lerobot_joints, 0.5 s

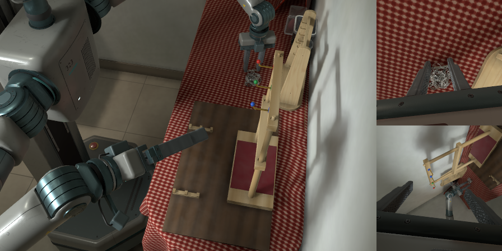R joints 106 88 -74 127 123 -45 -68, 501 -290 458, 58 75 -33, -61 12 -78, 128. L joints 103 53 -124 93 -83 66 -34, 618 407 24, 0 0 -100, 94 34 0, 41. Torso joints 598. Base. Camera 616 -713 1113, -13 58 -80, 97 22 0
{"right_j1.pos": 105.8, "right_j2.pos": 88.4, "right_j3.pos": -73.6, "right_j4.pos": 127.0, "right_j5.pos": 122.9, "right_j6.pos": -45.1, "right_j7.pos": -67.9, "right_grip.pos": 100, "left_j1.pos": 102.9, "left_j2.pos": 52.9, "left_j3.pos": -124.1, "left_j4.pos": 93.2, "left_j5.pos": -83.0, "left_j6.pos": 65.9, "left_j7.pos": -33.9, "left_grip.pos": 32, "t1.pos": 598.0, "forward.pos": 0.0, "left.pos": 0.0, "turn_left.pos": 0.0}

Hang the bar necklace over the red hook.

{"right_j1.pos": 105.8, "right_j2.pos": 88.4, "right_j3.pos": -73.6, "right_j4.pos": 127.0, "right_j5.pos": 122.9, "right_j6.pos": -45.1, "right_j7.pos": -67.9, "right_grip.pos": 100, "left_j1.pos": 111.9, "left_j2.pos": 55.4, "left_j3.pos": -124.2, "left_j4.pos": 98.8, "left_j5.pos": -83.1, "left_j6.pos": 70.9, "left_j7.pos": -31.8, "left_grip.pos": 31, "t1.pos": 597.9, "forward.pos": -0.1, "left.pos": -0.1, "turn_left.pos": 0.0}
